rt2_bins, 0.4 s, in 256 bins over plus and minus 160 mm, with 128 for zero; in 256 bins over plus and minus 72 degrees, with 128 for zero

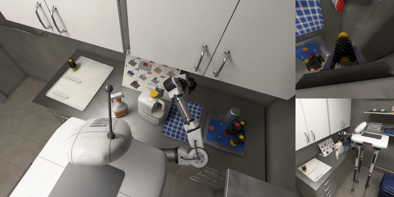R 736 -229 319, 65 -49 -58, 76 38 53, 51. Base. Camera 66 -170 1124, 51 16 -85, 35 -94 3

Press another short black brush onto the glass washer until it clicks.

0 128 128 128 128 128 128 162 128 109 128
